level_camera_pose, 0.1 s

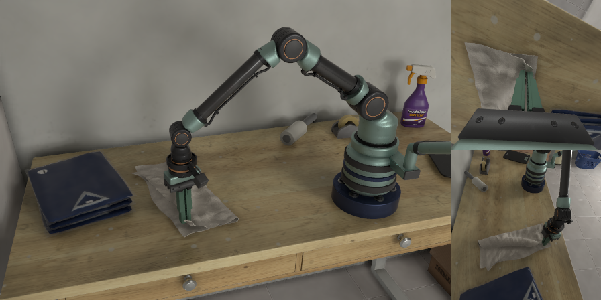R -104 687 867, 0 100 0, -86 0 -51, 3. Camera 718, 0 50 87, 100 1 0
R474672467500600500414500449003

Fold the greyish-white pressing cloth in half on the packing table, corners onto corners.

R474668467499600500414500449019
